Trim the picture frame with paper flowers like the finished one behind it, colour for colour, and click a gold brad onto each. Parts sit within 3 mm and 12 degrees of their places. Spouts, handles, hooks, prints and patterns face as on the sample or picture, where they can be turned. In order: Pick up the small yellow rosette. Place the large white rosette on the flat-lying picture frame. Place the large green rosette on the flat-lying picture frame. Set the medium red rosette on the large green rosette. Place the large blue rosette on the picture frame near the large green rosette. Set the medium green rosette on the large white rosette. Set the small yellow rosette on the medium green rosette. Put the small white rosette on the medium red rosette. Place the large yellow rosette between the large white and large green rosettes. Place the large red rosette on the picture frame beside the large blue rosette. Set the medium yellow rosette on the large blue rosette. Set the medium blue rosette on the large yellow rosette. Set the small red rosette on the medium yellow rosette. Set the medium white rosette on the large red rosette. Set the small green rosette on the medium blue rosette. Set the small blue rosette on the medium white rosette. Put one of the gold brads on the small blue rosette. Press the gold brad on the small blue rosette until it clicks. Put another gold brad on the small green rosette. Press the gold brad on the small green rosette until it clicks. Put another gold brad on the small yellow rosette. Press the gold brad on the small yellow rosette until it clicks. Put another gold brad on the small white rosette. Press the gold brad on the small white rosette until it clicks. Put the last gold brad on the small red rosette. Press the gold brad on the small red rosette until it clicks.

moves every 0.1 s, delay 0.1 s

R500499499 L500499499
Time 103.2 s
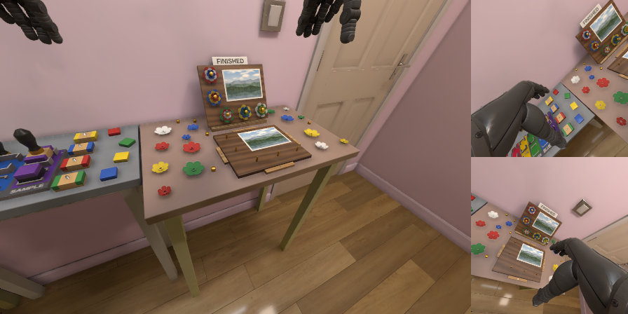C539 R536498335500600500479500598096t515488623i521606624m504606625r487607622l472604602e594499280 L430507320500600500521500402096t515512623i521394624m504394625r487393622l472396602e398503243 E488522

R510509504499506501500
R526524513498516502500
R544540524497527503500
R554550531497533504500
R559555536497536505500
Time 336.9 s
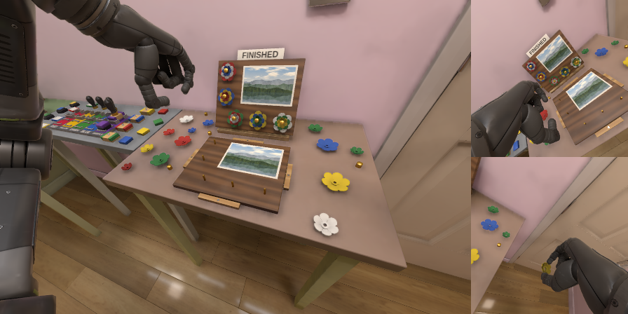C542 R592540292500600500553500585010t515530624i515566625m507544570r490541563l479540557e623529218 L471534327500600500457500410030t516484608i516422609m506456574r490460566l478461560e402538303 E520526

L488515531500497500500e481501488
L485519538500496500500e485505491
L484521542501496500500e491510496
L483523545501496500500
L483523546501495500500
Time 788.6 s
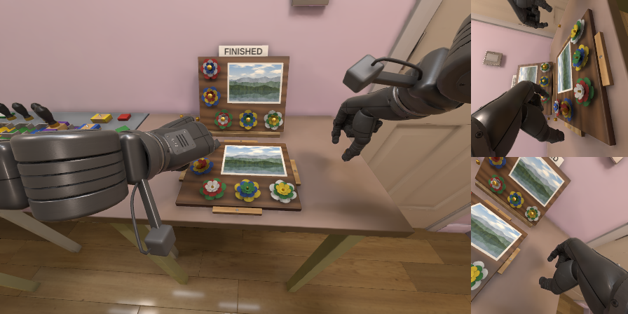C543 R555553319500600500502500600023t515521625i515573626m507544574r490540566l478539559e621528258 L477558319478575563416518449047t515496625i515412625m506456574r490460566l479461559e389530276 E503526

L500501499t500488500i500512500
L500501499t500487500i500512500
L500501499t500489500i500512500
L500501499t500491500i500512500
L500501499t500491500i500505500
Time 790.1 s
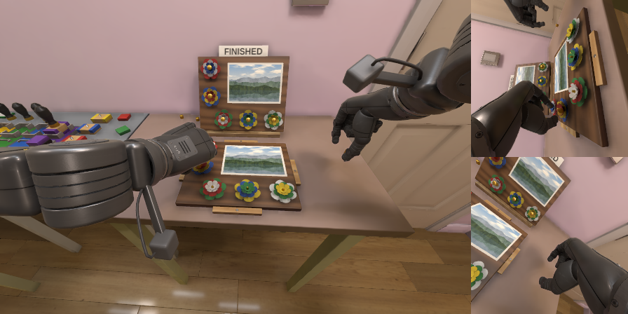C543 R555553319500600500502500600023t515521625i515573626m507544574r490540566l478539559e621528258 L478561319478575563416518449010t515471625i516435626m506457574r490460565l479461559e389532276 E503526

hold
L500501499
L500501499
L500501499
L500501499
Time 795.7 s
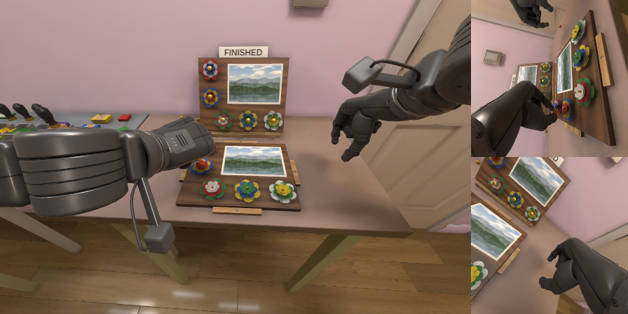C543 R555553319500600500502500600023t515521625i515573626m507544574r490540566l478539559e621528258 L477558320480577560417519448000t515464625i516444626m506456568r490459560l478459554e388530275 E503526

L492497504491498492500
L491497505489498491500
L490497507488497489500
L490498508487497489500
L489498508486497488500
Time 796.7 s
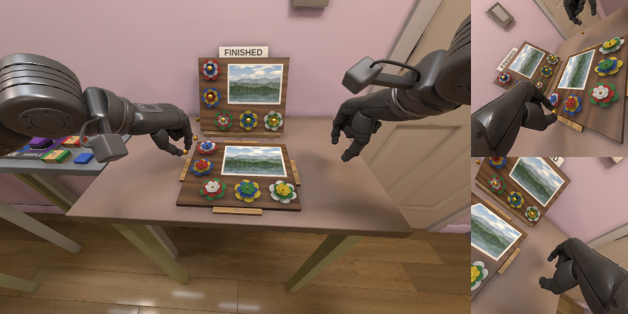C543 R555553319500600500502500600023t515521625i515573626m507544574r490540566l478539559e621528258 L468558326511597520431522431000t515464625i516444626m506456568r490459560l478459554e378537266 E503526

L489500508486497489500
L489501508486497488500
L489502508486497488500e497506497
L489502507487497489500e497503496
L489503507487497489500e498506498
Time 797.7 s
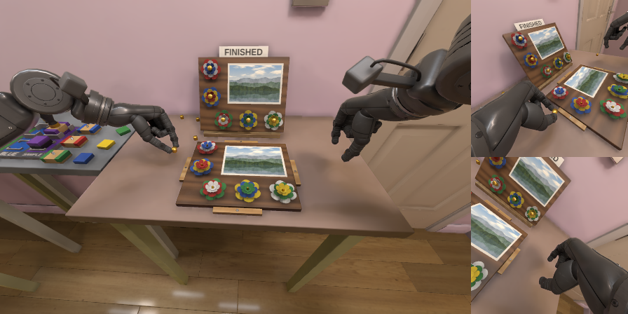C543 R555553319500600500502500600023t515521625i515573626m507544574r490540566l478539559e621528258 L458562333550584477446509416000t515464625i516444626m506456568r490459560l478459554e376545263 E503526

L493513505490498492500
L494515504492498494500
L497513502
L498509500498499498500
L500506499
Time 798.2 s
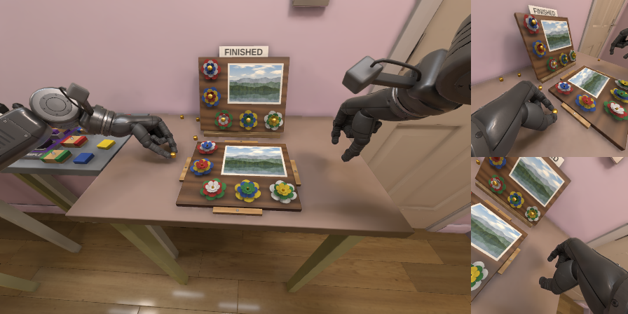C543 R555553319500600500502500600023t515521625i515573626m507544574r490540566l478539559e621528258 L456569335558575469449504414000t515464625i516444626m506456568r490459560l478459554e376550263 E503526

L500506499500500500500
L501505499
L501503499
hold
L500500499
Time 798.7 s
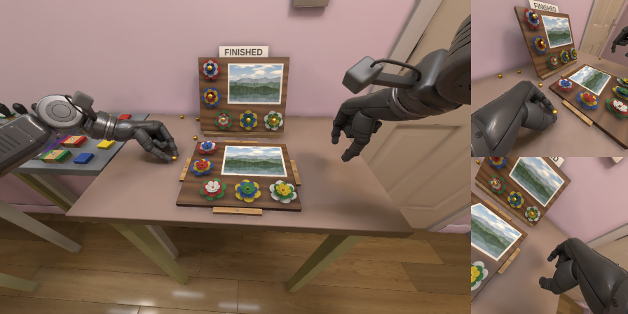C543 R555553319500600500502500600023t515521625i515573626m507544574r490540566l478539559e621528258 L456571335558575469449504414000t515464625i516444626m506456568r490459560l478459554e376551263 E503526

hold
hold
hold
Lt500497499i500503499
L501499499t499500500i500501500
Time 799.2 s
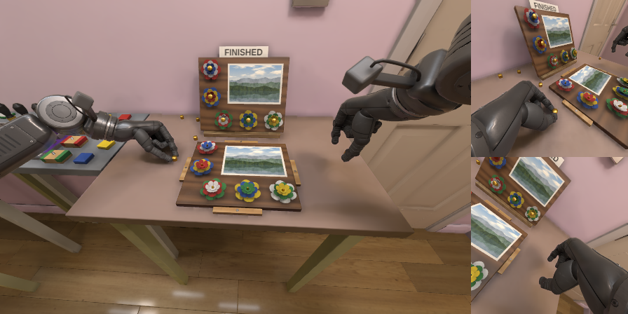C543 R555553319500600500502500600023t515521625i515573626m507544574r490540566l478539559e621528258 L456571335558575469449504414000t516464625i516443626m506456568r490459560l478459554e376551263 E503526

Lt500501500i500499500
Lt500502500i500499500
Lt500503500i500498500
Lt500503500i500497500
Lt499504500
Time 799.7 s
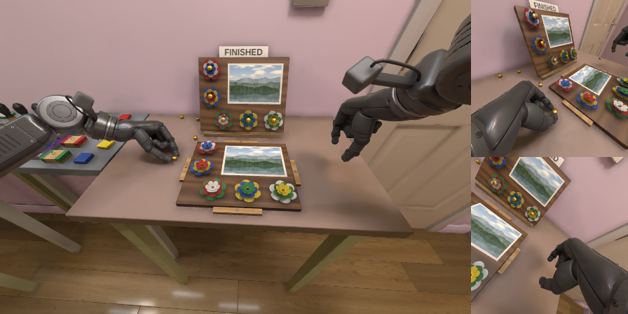C543 R555553319500600500502500600023t515521625i515573626m507544574r490540566l478539559e621528258 L456571335558575469449504414003t516467624i516441626m506456568r490459560l478459554e376551263 E503526

Lt499504500
Lt499504500
hold
Lt499507500i499494499m500500502r500500502l500500502
Lt499507500i499495499r500502503l501501503
Lt498506500m500500502r500501504l501502503
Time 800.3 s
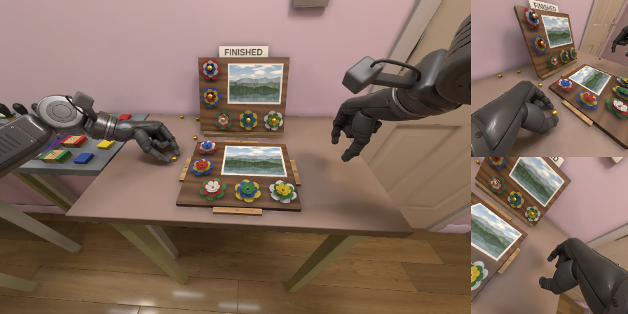C543 R555553319500600500502500600023t515521625i515573626m507544574r490540566l478539559e621528258 L456571335558575469449504414011t516472624i515437626m506456569r490459561l478460555e376551263 E503526

Lt498504500m500500502r500501503l501501503
Lm500500502l500500502
Lt498502500m500500502r500500502
L500498499t498501500m500500502l500500501
Lm500500502
L500496499t498500501i500501500m500500502
L501494499501499502500t499499501
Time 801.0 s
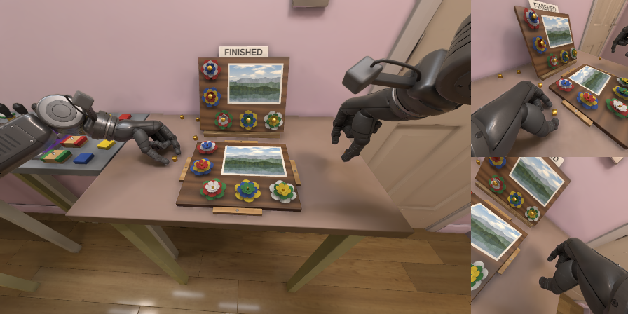C543 R555553319500600500502500600023t515521625i515573626m507544574r490540566l478539559e621528258 L456571335558575469449504414016t515476624i515434625m506457573r490460566l479461560e376550263 E503526

L501491499502499504500t500497500
L501490498503498507500t501496500
L502491497504497511500e501486501
L503492497505496514500t501498500e502483502
L503492497506495516500
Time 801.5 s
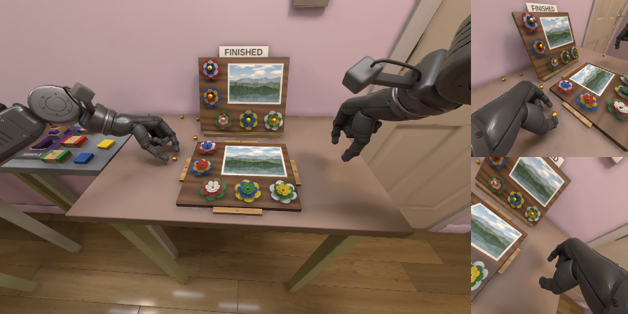C543 R555553319500600500502500600023t515521625i515573626m507544574r490540566l478539559e621528257 L456568334550583475452502412012t514472625i515435626m506457574r490460566l479461560e376545263 E503526

L503494497507494517500
L503495497508494517500
L504496497507494517500
L504497496507495517500
L504498496507495517500
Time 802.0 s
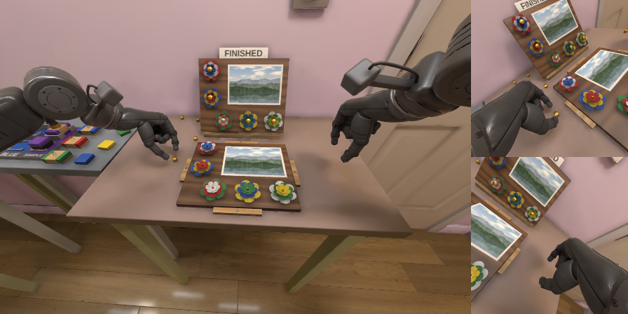C543 R555554319500600500502500600023t515521625i515573626m507544574r490540566l478539559e621529258 L457566334524596490461500408011t515472625i515435626m506457574r490460566l479461560e378538266 E503526

L503498497506495516500
L503498498505496513500
L502499498504497509500
L501499498502498506500
L500499499501499503500
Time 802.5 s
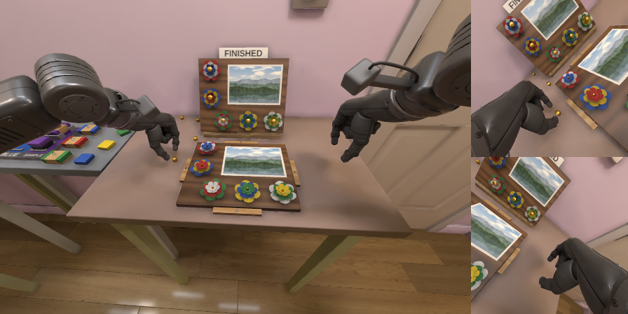C543 R555554319500600500502500600023t515521625i515573626m507544574r490540566l478539559e621529258 L457566334502600500468500405011t515472625i515435626m506457574r490460566l479461560e382534270 E503526

L500499499
hold
hold
L501500498501500500500t500497499i500503499
L503502498503500500500t501493498i501507498m500500498r500500498l500500498
L503504498503500499500t500498500i500502500m500500501r499500500l500500499
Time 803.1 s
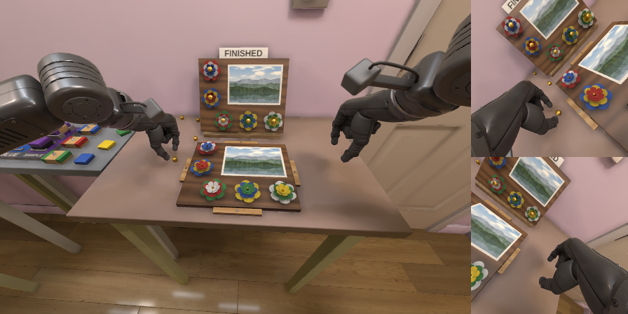C543 R555553319500600500502500600023t515521625i515573626m507544574r490540566l478539559e621529258 L457567334501600501469501405009t515470624i515436625m506457574r490460566l479461560e382534270 E503526

L502505498502500499500t500496499i500504499m500500499r500500499l500500499
L500507499t500496499i500504499m500500497r500500497l501500497e498500498
L500508499t500500501i500500501m500500501r500500501l500500501
L500506499t500500501i500500501l500500502
L500503499t500499501i500501501
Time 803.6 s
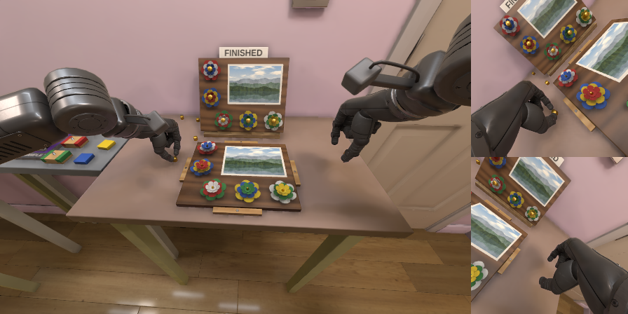C543 R555553319500600500502500600023t515521625i515573626m507544574r490540566l478539559e621529258 L458570333501600504469504405002t515466624i516440625m507457573r490460565l479461558e381535269 E503526

L500501499t500496500i501504500
Lt500499500i500501500
Lt500495498i500505498m500500497r500499498l501500498
Lt501494498i501506498r500500497
Lt500493498i501507498m500500497r500500497l501500497
Lm500500497r500500497
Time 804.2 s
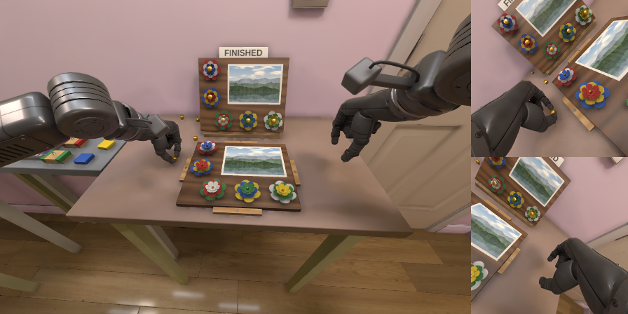C543 R555553319500600500502500600023t515521625i515573626m507544574r490540566l478539559e621529258 L458571333501600503469504405001t515465624i516441625m507457572r490460564l479461557e381535269 E503526

Lm500500497r500500497l500500497
L500499499m500500497r500500497
L500495499
L501490500t501493498m500500497r500499498l500499498
L508483502501498500500
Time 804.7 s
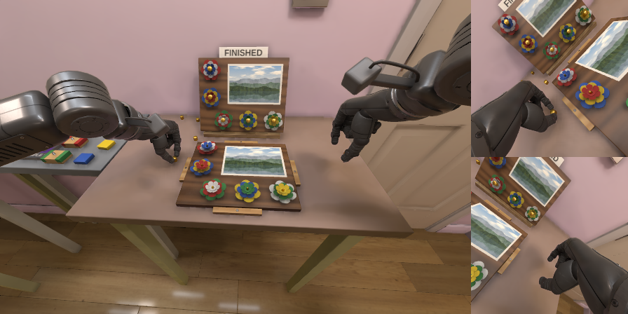C543 R555553319500600500502500600023t515521625i515573626m507544574r490540566l478539559e621529258 L458569333501600503469504405001t515465624i516441625m507456568r490460560l479461554e382534269 E503526

L516479505500495500500
L528479509500490500500m500499498r500499498l500499499
L537482513500487500500
L538487513501487500500
L531491511501489500500e535484521
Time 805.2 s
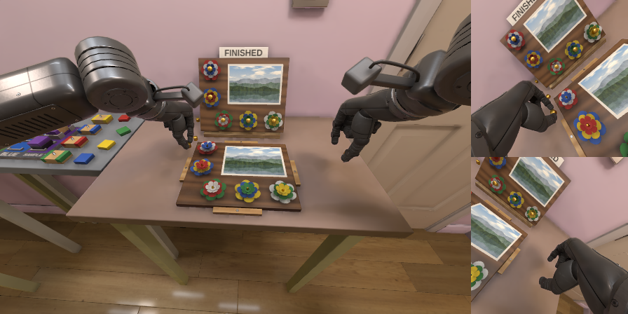C543 R555553319500600500502500600023t515521625i515573626m507544574r490540566l478539559e621528258 L473561339501600504485504401001t515465624i516441625m507455565r490458557l478459552e396527281 E503526

L521494506500493500500e524489513
L513496503500496500500
L505498501
L501498500501499500500
hold
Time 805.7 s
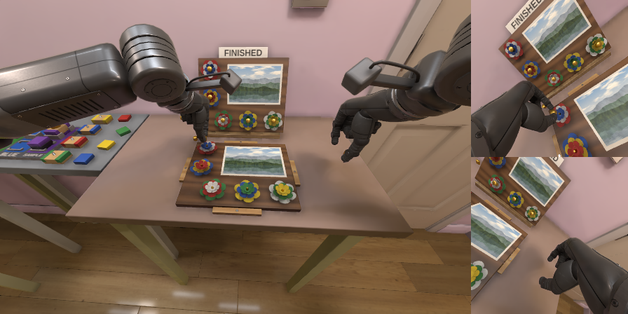C543 R555553319500600500502500600023t515521625i515573626m507544574r490540566l478539559e621528258 L479559341500600504493504400001t515465624i516441625m507455565r490458557l478459552e403524285 E503526

hold
hold
L500502500
L501504500
L501506500
L501507499
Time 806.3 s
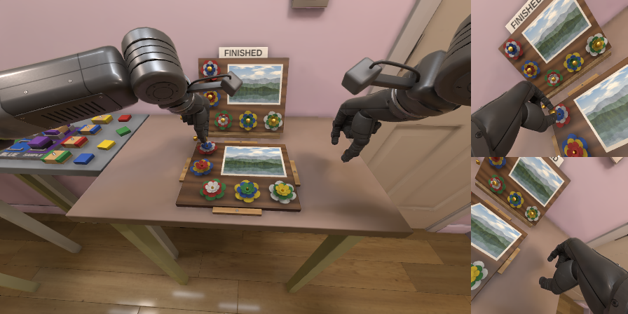C543 R555553319500600500502500600023t515521625i515573626m507544574r490540566l478539559e621529258 L479561341500600504492504400001t515465624i516441625m507455565r490458557l478459552e404525285 E503526

L500507499
L500505499
L499504499
L500503499
L499502499
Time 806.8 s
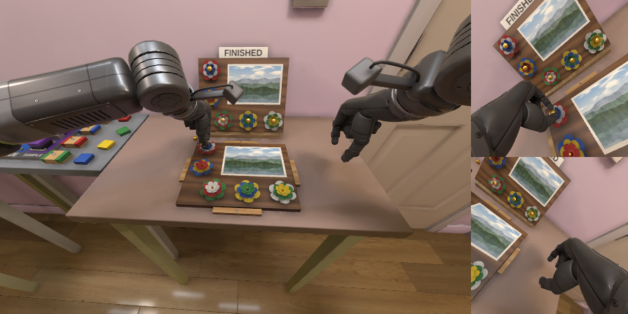C543 R555553319500600500502500600023t515521625i515573626m507544574r490540566l478539559e621528258 L479564341500600504493504400001t515465624i516441625m507455565r490458557l478459552e403526286 E503526

L500501499t501495499i501505499r500499500
Lt500498500i500502500r500499500
Lt500501500i500499500r500501500
Lt500501500r500501500
Lt500502499i500498499
